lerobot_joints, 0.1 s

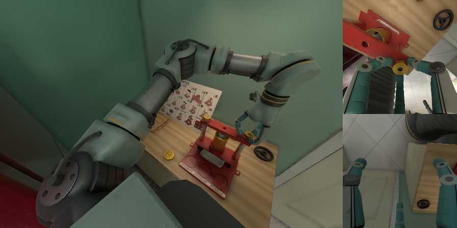R joints 81 59 -67 123 -135 134 127, 399 -289 190, 0 0 -100, 37 93 0, 142, tips 0 -82 147, 71 41 147, -71 41 147. L joints 111 17 -99 91 -103 106 14, 492 40 259, 0 0 -100, 91 -41 0, 37, tips 0 27 147, 23 -13 146, -23 -13 147. Torso joints 309. Base. Head 44 39. Camera 88 57 595, 56 53 -64, 69 -72 0
{"right_j1.pos": 81.1, "right_j2.pos": 58.9, "right_j3.pos": -66.8, "right_j4.pos": 123.4, "right_j5.pos": -134.8, "right_j6.pos": 133.7, "right_j7.pos": 126.5, "right_grip.pos": 100, "right_thumb_x.pos": 0.0, "right_thumb_y.pos": -81.8, "right_thumb_z.pos": 146.7, "right_index_x.pos": 70.7, "right_index_y.pos": 40.8, "right_index_z.pos": 146.7, "right_middle_x.pos": -70.7, "right_middle_y.pos": 40.8, "right_middle_z.pos": 146.7, "left_j1.pos": 111.3, "left_j2.pos": 17.4, "left_j3.pos": -98.7, "left_j4.pos": 91.4, "left_j5.pos": -103.4, "left_j6.pos": 105.9, "left_j7.pos": 14.3, "left_grip.pos": 26, "left_thumb_x.pos": 0.0, "left_thumb_y.pos": 26.7, "left_thumb_z.pos": 146.6, "left_index_x.pos": 23.0, "left_index_y.pos": -13.4, "left_index_z.pos": 146.2, "left_middle_x.pos": -23.1, "left_middle_y.pos": -13.3, "left_middle_z.pos": 146.6, "t1.pos": 309.5, "forward.pos": 0.0, "left.pos": 0.0, "turn_left.pos": 0.0, "pan.pos": 43.6, "tilt.pos": 39.4}

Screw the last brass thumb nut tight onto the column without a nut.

{"right_j1.pos": 81.0, "right_j2.pos": 58.9, "right_j3.pos": -66.8, "right_j4.pos": 123.4, "right_j5.pos": -134.8, "right_j6.pos": 133.6, "right_j7.pos": 126.6, "right_grip.pos": 100, "right_thumb_x.pos": 0.0, "right_thumb_y.pos": -81.8, "right_thumb_z.pos": 146.7, "right_index_x.pos": 70.7, "right_index_y.pos": 40.8, "right_index_z.pos": 146.8, "right_middle_x.pos": -70.7, "right_middle_y.pos": 40.8, "right_middle_z.pos": 146.8, "left_j1.pos": 109.2, "left_j2.pos": 17.6, "left_j3.pos": -95.6, "left_j4.pos": 91.3, "left_j5.pos": -106.9, "left_j6.pos": 109.1, "left_j7.pos": 49.8, "left_grip.pos": 26, "left_thumb_x.pos": 0.0, "left_thumb_y.pos": 26.3, "left_thumb_z.pos": 145.9, "left_index_x.pos": 23.1, "left_index_y.pos": -13.6, "left_index_z.pos": 146.1, "left_middle_x.pos": -23.0, "left_middle_y.pos": -13.0, "left_middle_z.pos": 146.5, "t1.pos": 309.8, "forward.pos": 0.0, "left.pos": 0.1, "turn_left.pos": 0.0, "pan.pos": 43.5, "tilt.pos": 39.4}
